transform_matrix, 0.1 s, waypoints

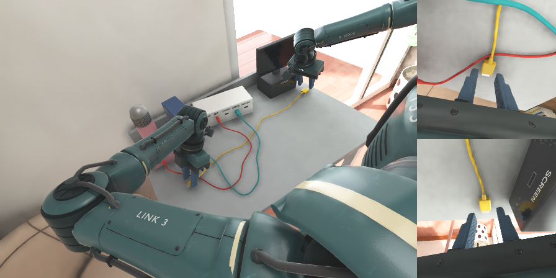R 542 -314 44, 9 -33 -94, 97 24 1, 35. L 443 267 30, -8 34 -94, -98 -20 1, 29. Base. Camera 74 303 561, 65 -22 -73, -49 -85 -18
right matrix: -0.222 0.971 0.088 0.542 0.914 0.239 -0.328 -0.314 -0.339 0.008 -0.941 0.044; gripper: 0.035
left matrix: 0.187 -0.979 -0.076 0.443 -0.920 -0.202 0.336 0.267 -0.345 0.007 -0.939 0.030; gripper: 0.029
base: 0.000 0.000 0.000

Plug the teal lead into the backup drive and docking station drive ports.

right matrix: -0.225 0.970 0.090 0.542 0.912 0.243 -0.330 -0.311 -0.342 0.008 -0.940 0.018
left matrix: 0.178 -0.982 -0.070 0.444 -0.922 -0.191 0.337 0.258 -0.345 0.005 -0.939 0.017
base: 0.000 0.001 0.000
